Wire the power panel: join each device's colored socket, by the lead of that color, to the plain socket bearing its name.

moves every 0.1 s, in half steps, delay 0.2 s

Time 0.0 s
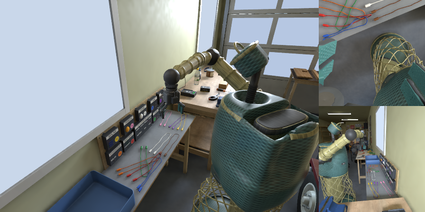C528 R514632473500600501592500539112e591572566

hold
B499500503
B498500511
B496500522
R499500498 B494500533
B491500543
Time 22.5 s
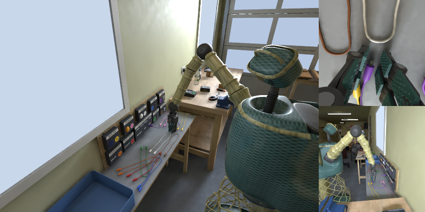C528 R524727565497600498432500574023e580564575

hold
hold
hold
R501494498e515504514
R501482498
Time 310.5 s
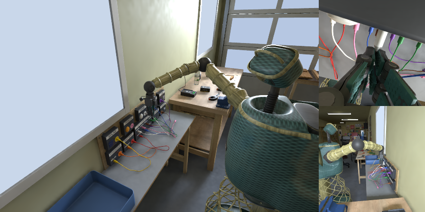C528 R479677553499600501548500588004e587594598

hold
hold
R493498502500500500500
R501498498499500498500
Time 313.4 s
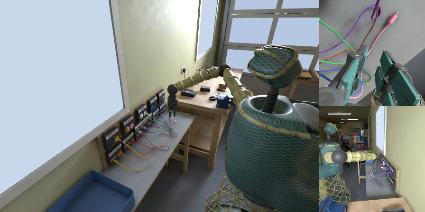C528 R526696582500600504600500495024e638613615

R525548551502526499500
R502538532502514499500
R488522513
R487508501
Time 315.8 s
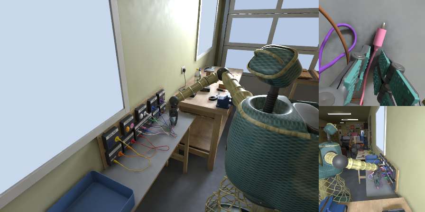C528 R530727593501600504594500466018e635621617

hold
hold
hold
hold
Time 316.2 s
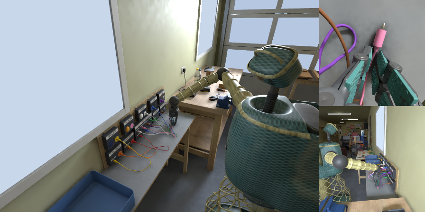C528 R530727593501600504594500466006e635621617

hold
R504486495e510506501
R507470491500496500500
R514446481500490500500
R519426470500486500500
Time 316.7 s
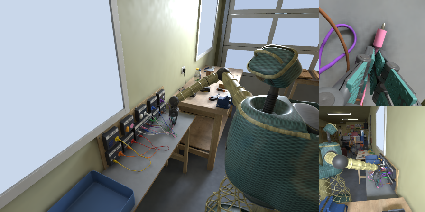C528 R530727593501600504594500466005e636621617

R523412454501482498500
R527406441501478498500e532498498
R526408428501474498500
R526412422501470498500
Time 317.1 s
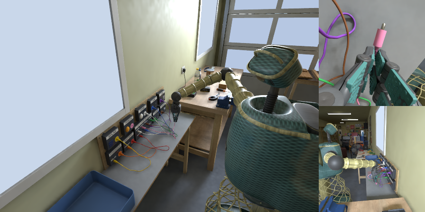C528 R533712587500600505597501476005e644621617

R515416417499468498500
R506418412499466498500
R493424411499464498500
R485426411498460499500e453444489
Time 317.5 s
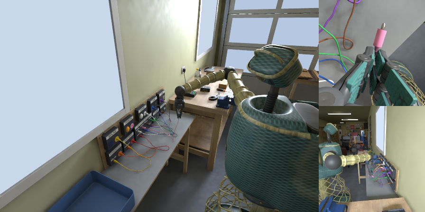C528 R538693571500600505600501497005e647618616

R476432413498460499500
R472436413498460499500
R464438413498460499500
R461442415498460499500e427434470
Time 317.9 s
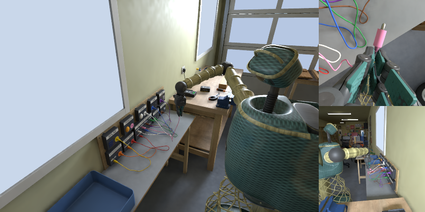C528 R536677553499600505597500524005e638605613

R454444417500460500500e422438466
R450450418498462499500e419442463
R446456419498462499500e417446461
R441462420498464501500e417452456
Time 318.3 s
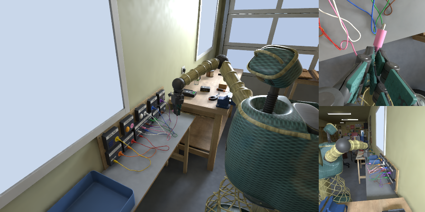C528 R528665535498600505586499551005e622590607

R434470422498466501500e413460453
R428478424499470502500e410466450
R423488427500472500500e406474449
R417496432498474499500e405484447
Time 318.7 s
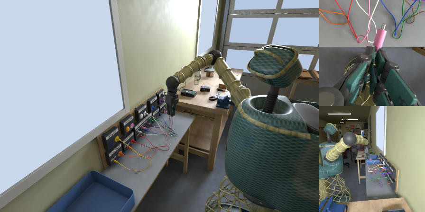C528 R515656519497600504569500572005e604579597

R409510440498476501500e406496449
R405526453499480502500e409508452
R405548476499486502500e417522463
R405566497e428534474
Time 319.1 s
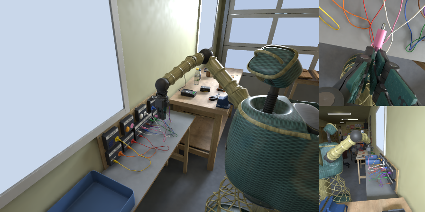C528 R498655504497600503554499584005e583575586

R408576516499498504500e438544483
R415576529e447546488
R422566535e457542490
R434552538e467536493
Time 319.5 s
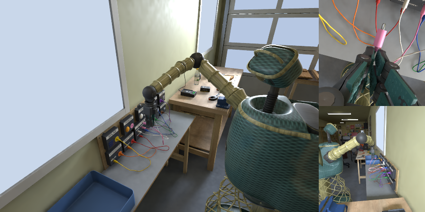C528 R478668502496600502548500588005e567582579

R452534530501500502500e478526496
R470518519
R485508508
hold
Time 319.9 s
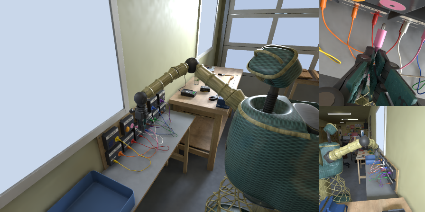C528 R464679509496600502548500588005e559590577

hold
hold
hold
hold
R495500503
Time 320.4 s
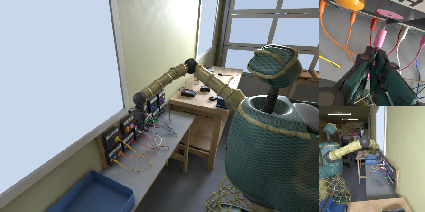C528 R462680511495600503548500588005e558590577

R490500508
R487502509
R488500507
R488500505
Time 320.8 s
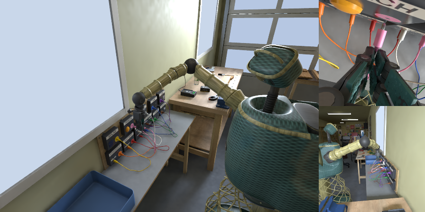C528 R461680512495600503548500588005e558590577

R491500504
R491500504
R488500505
hold
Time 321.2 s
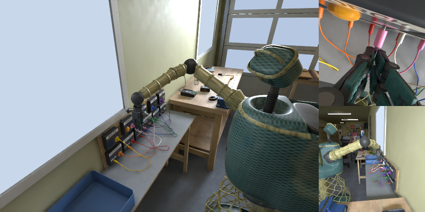C528 R459680513496600503548500588005e557591576

hold
R488500507501500504500
R483500510
R480500511503500505500e499504502
R483500510504500507500
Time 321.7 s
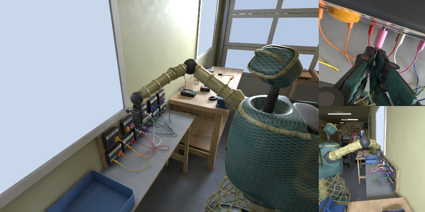C528 R458680513496600502548500588005e557591576

R485500510
hold
hold
hold
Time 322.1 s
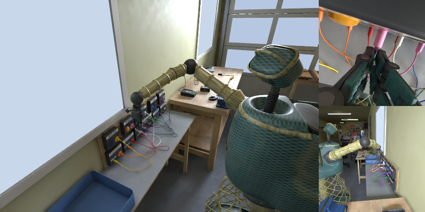C528 R457680514494600503548500588005e557591576

R493502502501502502500
R501500496500500500500
R503500497500500500500
R503500497500500500510
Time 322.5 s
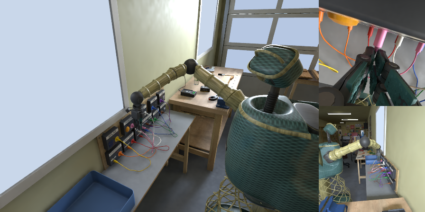C528 R457679514495600503548500588005e557591576

R501500498
hold
hold
hold
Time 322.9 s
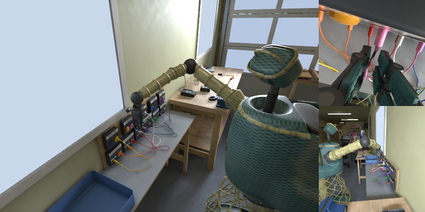C528 R458679513494600503548500588016e557591576

hold
R508490494
R517480490
R541468480e522484510
R562464471499500498540e531480515
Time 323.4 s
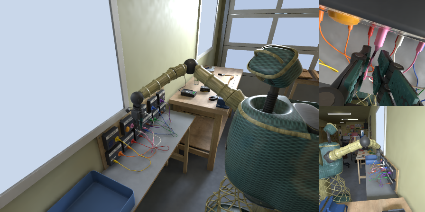C528 R458679513495600503548500588016e557590576

R585470463499500498540e539474517
R596474460499500498540e543472518
R604476462497500495531e546476521
R607472465e550476522
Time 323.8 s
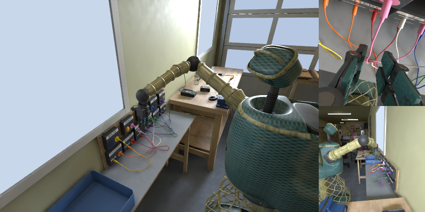C528 R470673507495600503548500588039e564585579

R606468469497500495500e552476523
R604468470e550478520
R595472472499500496500e545480517
R582478475499500496500e535484510
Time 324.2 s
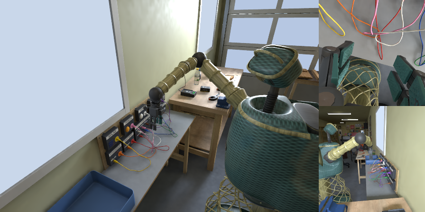C528 R493667500497600501548501588070e575580584

R555484480e523488506
R531488486
R513494491
hold
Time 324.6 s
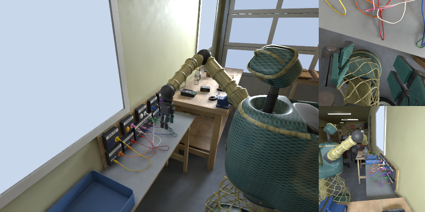C528 R510662495498600501548500587070e583576586

hold
hold
hold
hold
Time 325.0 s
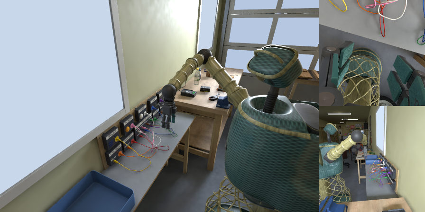C528 R511661494499600500548500587070e583575586

hold
hold
hold
hold
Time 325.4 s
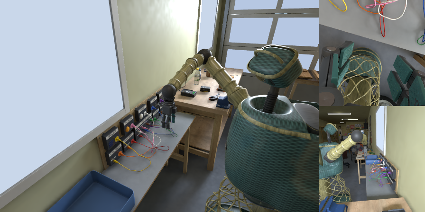C528 R511661494499600500548500587070e583575586

hold
hold
hold
hold
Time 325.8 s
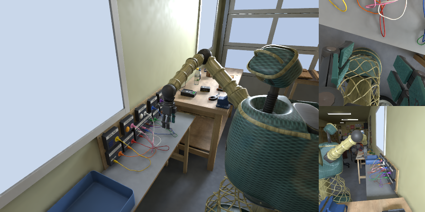C528 R511661494499600500548500587070e583575586

done
